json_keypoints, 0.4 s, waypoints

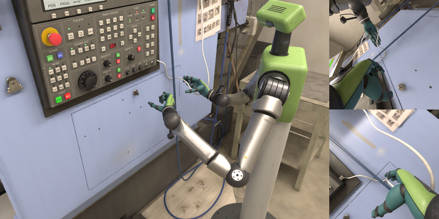R 487 -44 419, 90 42 10, 38 -89 26, 96, tips 15 -12 123, 21 106 124, 4 106 125, -12 107 122, -28 103 103. L 563 205 432, 94 -35 0, 35 94 0, 39, tips 15 -9 124, 15 -84 125, 7 -43 74, -10 -41 66, -22 -40 59. Camera 99 1254 1069, 32 -80 -51, -93 -36 -1
{"right": {"points": [378.3, -93.9, 407.5, 464.6, 7.7, 404.2, 509.0, -95.3, 433.9], "thumb": [15.3, -12.2, 122.7], "index": [21.0, 106.2, 124.0], "middle": [3.9, 106.5, 125.2], "ring": [-12.4, 107.0, 121.5], "little": [-28.0, 103.2, 102.9]}, "left": {"points": [450.7, 246.4, 431.6, 573.5, 232.6, 431.9, 553.0, 177.0, 431.9], "thumb": [14.6, -9.4, 124.3], "index": [15.0, -83.9, 125.3], "middle": [6.6, -43.3, 73.9], "ring": [-10.1, -40.5, 65.9], "little": [-21.8, -39.6, 59.3]}}

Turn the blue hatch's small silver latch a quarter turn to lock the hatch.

{"right": {"points": [384.5, -100.0, 415.2, 453.9, 13.8, 416.1, 512.9, -81.5, 446.0], "thumb": [15.4, -12.3, 122.6], "index": [21.0, 105.2, 124.0], "middle": [3.7, 106.5, 125.4], "ring": [-12.4, 106.9, 121.6], "little": [-28.5, 104.3, 102.4]}, "left": {"points": [450.7, 246.2, 431.6, 573.5, 232.5, 431.9, 553.0, 176.9, 431.9], "thumb": [14.2, -9.5, 124.0], "index": [14.5, -84.6, 125.1], "middle": [6.6, -43.3, 74.0], "ring": [-10.2, -40.5, 66.0], "little": [-21.5, -39.6, 59.4]}}
